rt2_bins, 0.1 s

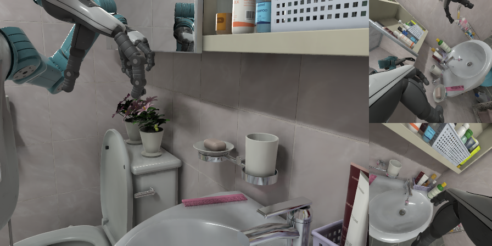R 405 64 331, 0 0 -100, 100 0 0, 96, tips 15 -12 123, 21 106 124, 4 106 125. L 295 443 319, 22 6 -97, -92 34 -19, 37, tips 16 -9 118, 16 -79 110, 6 -44 75. Camera 656 -357 389, -28 93 -23, 96 29 1

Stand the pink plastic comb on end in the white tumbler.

0 128 128 128 128 128 128 0 128 128 128 128 128 128 128 128 128 132 128 110 136 123 115 179 128 127 132 128 131 127 128 128 128
